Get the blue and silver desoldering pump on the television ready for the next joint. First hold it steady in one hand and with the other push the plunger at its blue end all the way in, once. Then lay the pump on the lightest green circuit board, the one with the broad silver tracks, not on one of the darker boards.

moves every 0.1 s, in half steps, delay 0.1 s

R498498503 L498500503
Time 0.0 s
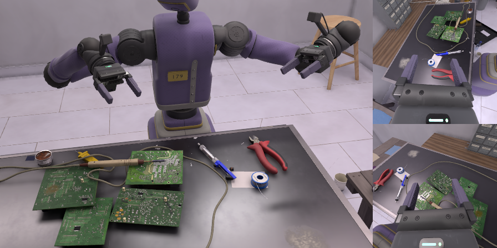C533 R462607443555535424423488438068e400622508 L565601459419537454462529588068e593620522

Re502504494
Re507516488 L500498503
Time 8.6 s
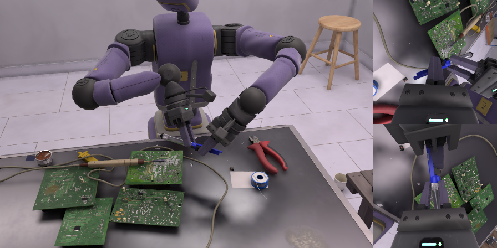C533 R501644443528582450460463417016e433616466 L507644435436576493434450556000e569596485

L525496492
L547480489
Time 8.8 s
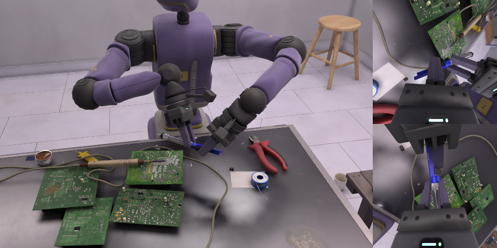C533 R501643443529582450460462417016e433616466 L508644435436576493434450556000e569597485

R498502499 L569460491500500500540
R491502498504496498500 L578448501500500500540
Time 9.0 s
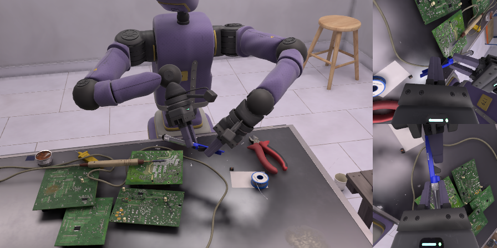C533 R502644442530581449460462417016e434616466 L513643433435576494435449556000e571597486

R485504493511492496500 L583448515500500500540
R474510487517490495500 L583456531500500500540
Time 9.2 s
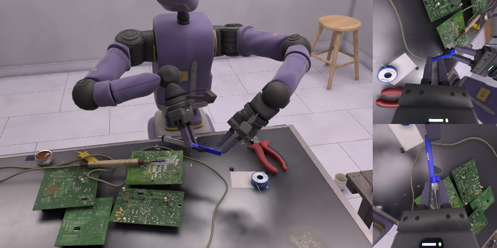C533 R501644442531581451460464416016e432616467 L522637433435576494435449556018e574596489

R464514484521486493500 L583464543500502500536e538488543
R458514482525484492500 L582468548
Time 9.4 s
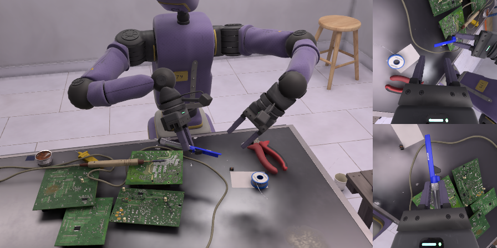C533 R499645440534584457463470412016e429617469 L531633436435575493435449556047e579595494

R457514481526484490500 L576470546
R458516479526484490500 L560478537
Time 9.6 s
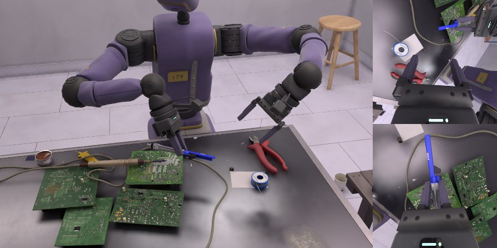C533 R494647438539586467468479407016e424617472 L540629441435575493435449556068e584593500

R458520479523484493500 L540484527
R463532483517488495500 L522490515
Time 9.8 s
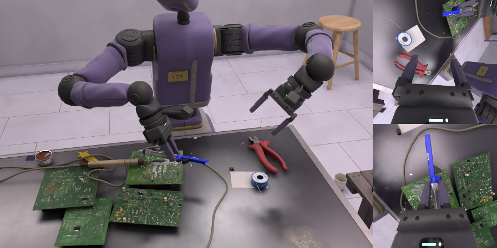C533 R490649435544587479473490404016e421617474 L547627445435575493435449556068e587593504

R472542488509492495500
R484538495504496498500
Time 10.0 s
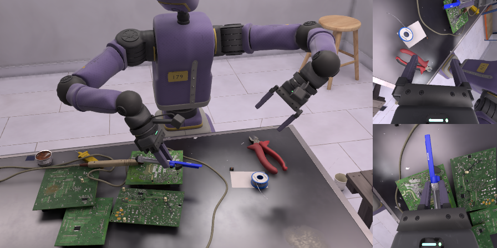C533 R486652433547587487478498402016e420618475 L550626446435575494435449556068e588594506

R493526499
R499512502
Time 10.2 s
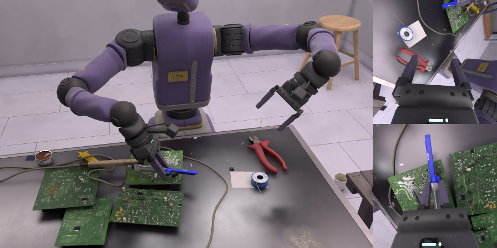C533 R484657432548587490480500402016e420620475 L550626446435576494435449556068e588594506

R500504503
hold
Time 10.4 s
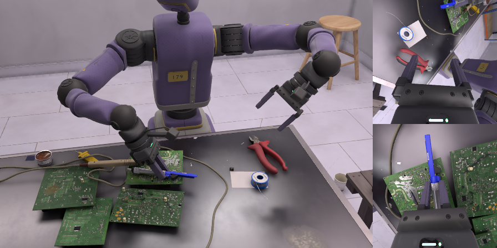C533 R484659432548587490480500402016e420621476 L550626446435576494435449556068e588594506

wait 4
R500498503
hold
hold
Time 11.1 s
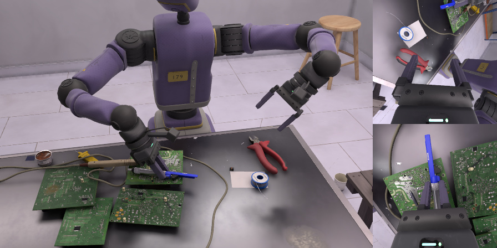C533 R484659432548587490480500402016e420621476 L550626446435576494435449556068e588594506

hold
R499498502500500500510
R499498502500500500507
hold
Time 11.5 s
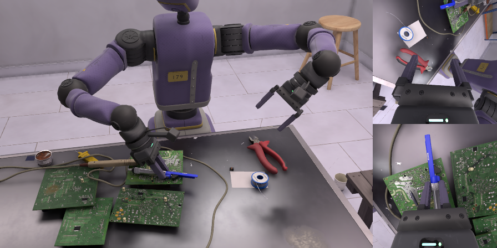C533 R484659432548587490480500402016e420621475 L550626446435576494435449556068e588594506

R500498503
R500490503
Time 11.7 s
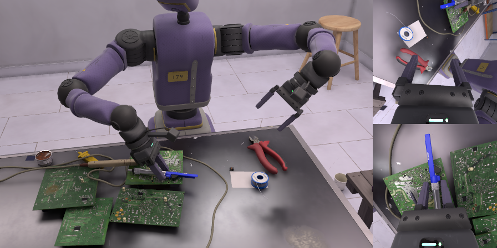C533 R484659432548587490480500402023e420621475 L550626446435576494435449556068e588594506

R498474503
R489456504500500500540
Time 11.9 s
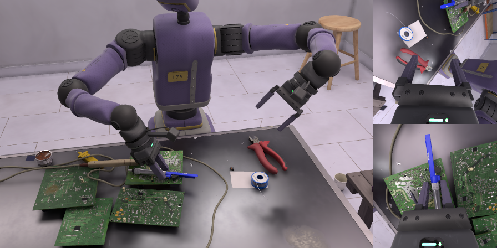C533 R484658432548587490480500402023e420620475 L550626446435576494435449556068e588594506

R482438506500500500540
R477428507500500500540
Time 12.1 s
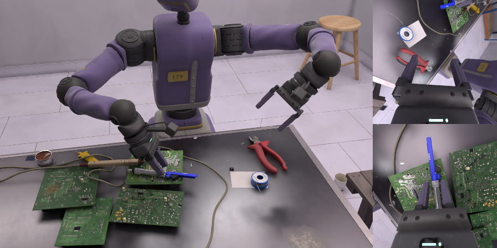C533 R483654432548587490479500402023e419619475 L550626446435576494435449556068e588594506

R471426508500500500540e492466501
R474434507500500500527e489466504
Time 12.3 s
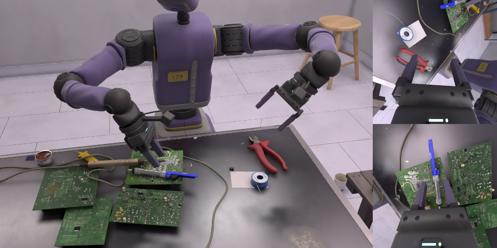C533 R480646433548587490479500402042e418615476 L550626446435576494435449556068e588594506

R481450508e497480500
R488470506
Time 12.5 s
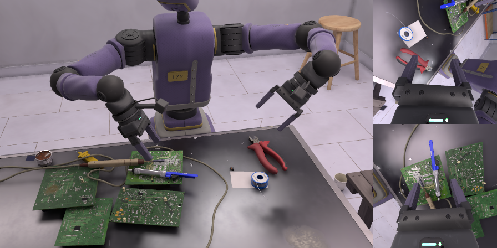C533 R477638433548587490479500402068e416611477 L550626446435576494435449556068e588593506

R495488503
R499496502
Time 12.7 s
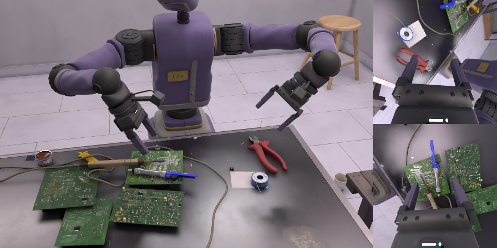C533 R476635434548587490479500402068e416610477 L550626446435576494435449556068e587593506

hold
hold
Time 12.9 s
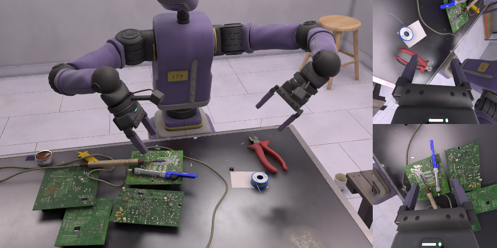C533 R476634434548587490479500402068e416610477 L550626446435576494435449556068e587593506

hold
hold
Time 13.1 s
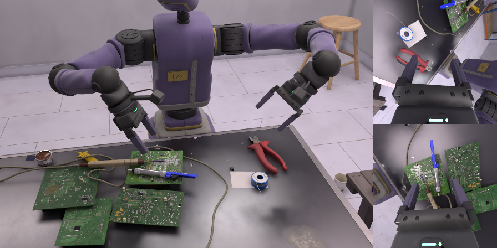C533 R476634434548587490479500402068e416610477 L550626446435576494435449556068e587593506

hold
hold
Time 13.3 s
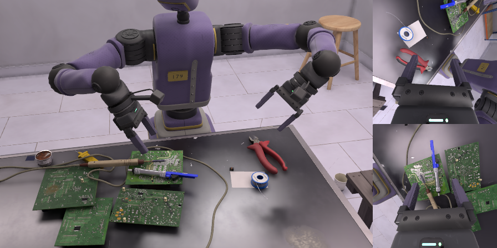C533 R476634434548587490479500402068e416610477 L550626446435576494435449556068e588593506

hold
hold
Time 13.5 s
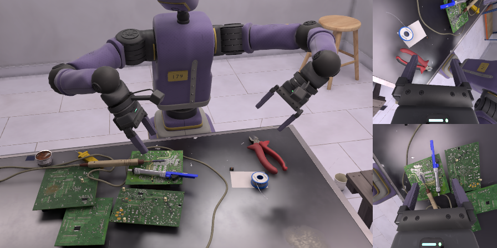C533 R476634434548587490479500402068e416610477 L550626446435576494435449556068e588593506

done
